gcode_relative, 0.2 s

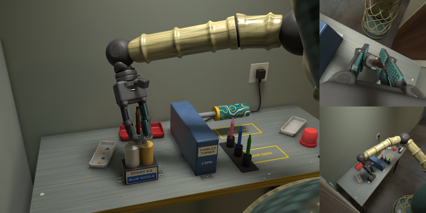R 691 0 164, -51 -2 -86, -2 100 -1, 31. Camera -46 263 613, 83 -37 -43, -41 -91 -1

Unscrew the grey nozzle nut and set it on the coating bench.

G91 G1 X0.3 Y-2.8 Z0.2 A0.3 B0.0 C20.9 S0.2
